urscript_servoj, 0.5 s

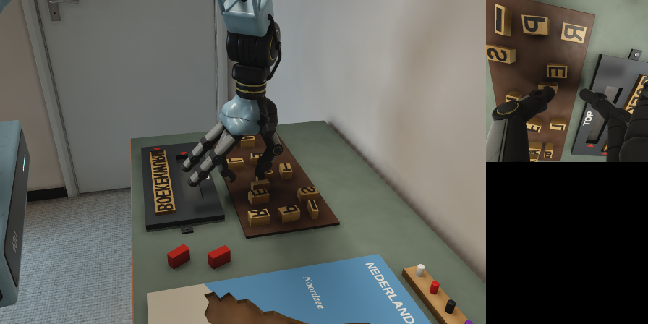R joints 0 38 27 117 -29 33 -132, 582 210 65, -4 0 -100, -100 3 4, 43, tips 0 -34 176, 30 125 157, 0 33 178, -30 125 157. Torso joints 495. Camera 285 -516 536, 32 81 -50, 93 -37 1
servoj([0.0061, 0.6673, 0.4672, 2.0493, -0.4991, 0.5772, -2.3033])
rq_move(183)
set_thumb([0.000, -0.034, 0.176])
set_index([0.030, 0.125, 0.157])
set_middle([0.000, 0.033, 0.178])
set_ring([-0.030, 0.125, 0.157])
set_torso([0.495])

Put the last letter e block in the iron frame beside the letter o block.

servoj([0.0513, 0.6920, 0.4542, 2.0272, -0.5139, 0.5765, -2.3631])
set_thumb([0.000, -0.035, 0.177])
set_middle([0.000, 0.032, 0.178])
set_ring([-0.030, 0.124, 0.158])
